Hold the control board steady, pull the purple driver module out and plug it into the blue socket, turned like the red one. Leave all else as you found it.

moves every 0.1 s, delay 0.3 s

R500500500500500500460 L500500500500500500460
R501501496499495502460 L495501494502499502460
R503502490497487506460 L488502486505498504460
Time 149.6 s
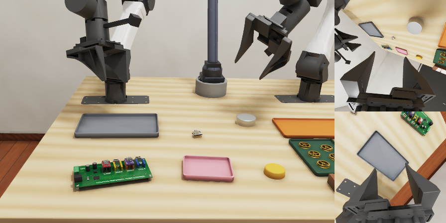C523 R469562444510590457439472426075 L555561456436567463572537441075

R505503482493477511477 L478503475509496508468
R507504476491468515500 L470503466512495511500
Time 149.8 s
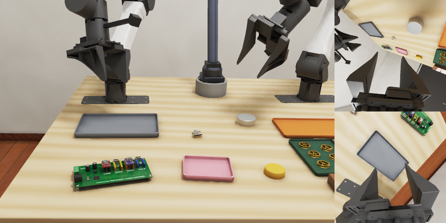C523 R470562444510590458440472425049 L555561455436567464572538442038

R508506472490462518500 L465504459513494513500
R508506469489460520500 L462506456514493513500
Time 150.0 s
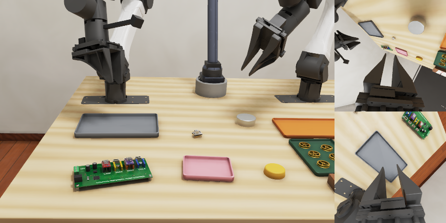C523 R471562441511589456452466419026 L552562451434567466572544446003

R508506468489460521500 L462507456514493512500
R507505468489461522500 L462508457514493511500
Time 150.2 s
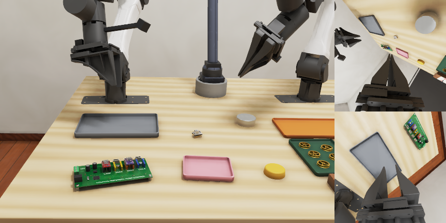C523 R472563436512587453475457413026 L545562444430565469570553453003

R508505467489461523500 L461508456514493510500
R508505467489461524500 L461509456514494509500
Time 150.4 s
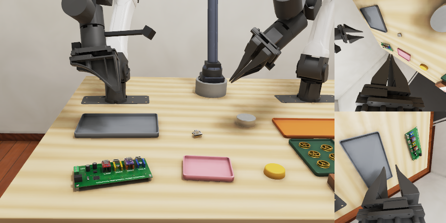C523 R474564430514586450504449414026 L538564436427562471568562462003

R508506467490462524500 L462509456513494508500
R508506466490462524500 L462509455513494508500
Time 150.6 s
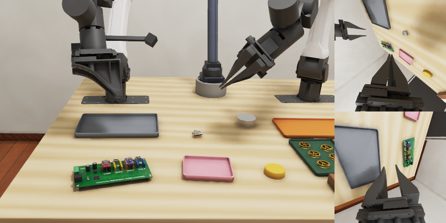C523 R476565424515584448532446422026 L531565428424560473566570471003

R509507465490462525500 L463509454512493507500
R509507465490462525500 L464509455512493507500
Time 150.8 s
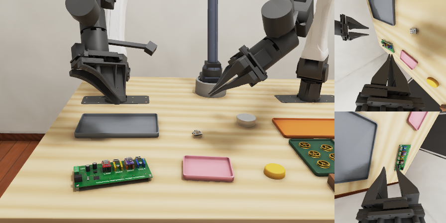C523 R477567418515583446558448437026 L524567420423558476563575480003

R509510465491463525500 L465511457511493506500
R509513464491463526500 L465515458512494505500
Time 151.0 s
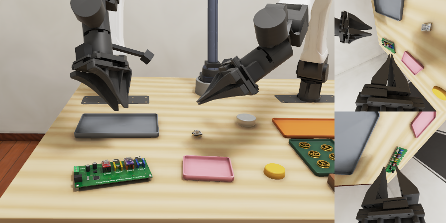C523 R479568412516582444579455457026 L517569411421557477560579489003

R508515467492467524500 L469518463510495503500
R506515472493472520500 L475519471508496502500
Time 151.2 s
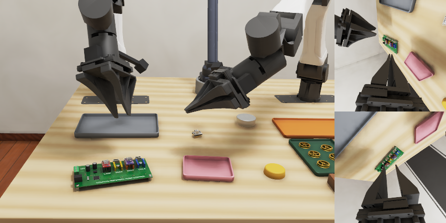C523 R481569405517581444592467480026 L510570403420555477557582497003

R505513478495478516500 L482516479506497502500
R503510483496484512500 L487513484505497502500
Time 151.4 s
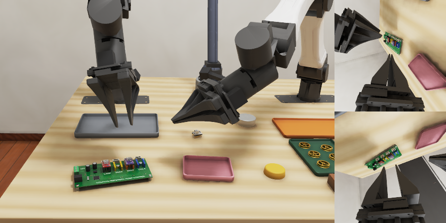C523 R483572399516580443598482503026 L504573396419555478555583505003

R502506488497490508500 L491509490
R501503493
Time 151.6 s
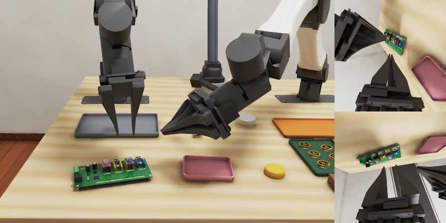C523 R484575395517580443598493519026 L501576391419555478554584509003

hold
hold
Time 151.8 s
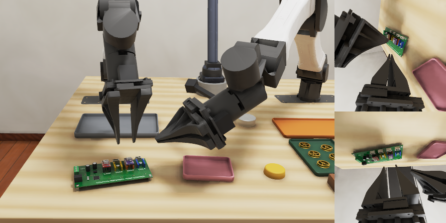C523 R484576393517580443597499526026 L499578389419554477553584511003

hold
hold
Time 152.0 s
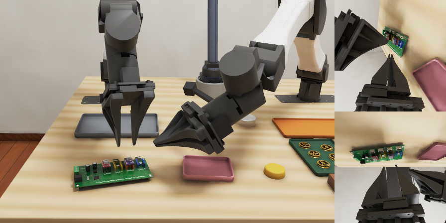C523 R484577392517580443596499527026 L498578388419554478553584512003

hold
R499505498499502498500 L495505498502499499500
R500510498499504496500 L490509495
R502515498498505495500 L486513492503497498500
R502516497498505495500 L485516491503497498500
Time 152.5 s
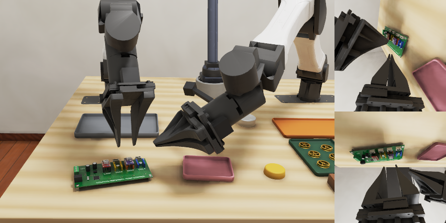C523 R484577392517580442596499527026 L498578388419554478553584512003

R502515498498504496500 L487519492502497498500
R502511499 L491519494501498499500
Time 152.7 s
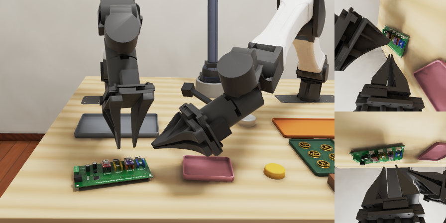C523 R484579392517579442597497524026 L496580387420555478554583513003

R501508499 L495518496
R501505499 L498515497500499500500
